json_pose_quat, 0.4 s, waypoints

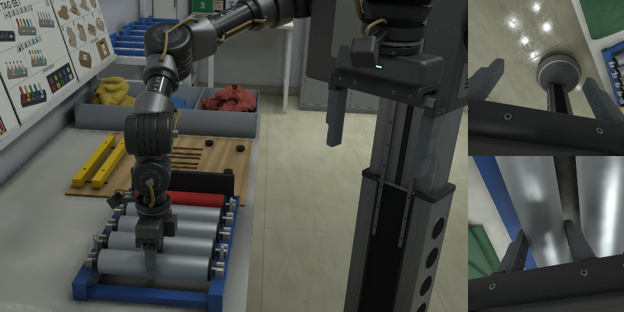R 579 -165 56, 0 0 -100, -74 -67 0, 49. L 564 287 453, 0 0 -100, 0 -100 0, 110. Base. Camera 1097 598 691, -64 -66 -39, -73 68 3
{"right": {"position": [0.579, -0.165, 0.056], "rotation": [0.000, -0.914, 0.407, 0.000], "gripper": 0.049}, "left": {"position": [0.564, 0.287, 0.453], "rotation": [0.000, -1.000, 0.000, 0.000], "gripper": 0.110}, "base": [0.000, 0.000, 0.000]}

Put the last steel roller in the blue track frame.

{"right": {"position": [0.579, -0.165, 0.053], "rotation": [0.000, -0.916, 0.400, 0.000], "gripper": 0.064}, "left": {"position": [0.564, 0.287, 0.452]}}
